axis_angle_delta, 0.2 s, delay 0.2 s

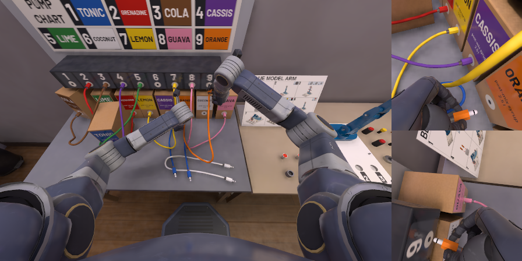R 616 -70 1033, 62 56 -55, 0 -70 -71, 6, tips 20 30 125, 22 57 126, 7 45 63, -10 43 56, -22 42 51. L 572 61 875, 52 -44 -73, -6 -87 49, 5, tips 15 -32 124, 16 -58 125, 7 -46 63, -10 -44 55, -22 -42 50. Base. Head 0 55. Camera 107 0 1449, 57 0 -82, 0 -100 0

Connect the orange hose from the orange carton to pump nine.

right position: 0.1 0.0 0.0; rotation: -0.10 -0.91 0.40 0.2; gripper: 0.0; thumb: 0.3 1.9 -0.6; index: -0.2 -2.0 -0.9; middle: 0.0 0.0 0.0; ring: 0.0 -0.1 0.0; little: 0.0 0.0 0.0
left position: 2.5 0.1 -1.9; rotation: -0.03 -0.03 1.00 0.4; gripper: 0.0; thumb: 0.4 -3.0 -1.3; index: 0.6 3.1 -1.6; middle: 0.0 0.0 0.0; ring: 0.0 0.0 0.0; little: 0.0 0.0 0.0
base: 0.0 0.0 0.0
head: 0.1 -0.1
